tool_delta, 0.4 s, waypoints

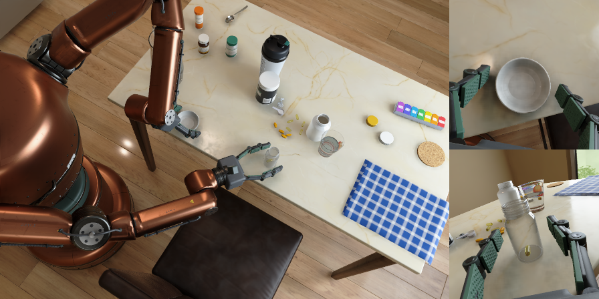R 222 1168 512, 91 8 40, 40 0 -92, 80. L -66 1180 652, 46 83 32, 57 0 -82, 112. Camera 1209, 5 91 42, 100 -6 0

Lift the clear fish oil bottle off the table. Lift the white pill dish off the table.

R499500501500500500462 L500500501500500500466
